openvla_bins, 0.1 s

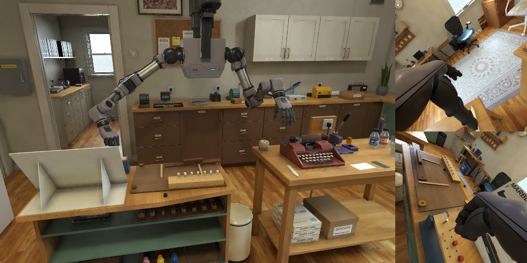R -463 98 1314, 1 95 30, 76 18 -62, 3, tips 15 37 124, 21 56 125, 5 55 125, -12 43 56, -28 40 51. L 468 -58 1350, 1 95 30, -19 -29 94, 96, tips 15 12 123, 26 -105 124, 5 -106 125, -16 -106 122, -40 -102 103. Base. Camera 1478, -1 -95 -30

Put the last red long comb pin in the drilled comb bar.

128 134 130 128 128 128 0 128 128 128 128 128 128 128 128 128 128 128 128 128 128 128 128 128 128 128 128 128 255 128 128 128 128 128 128 128 128 128 128 128 128 128 128 128 128 128 128
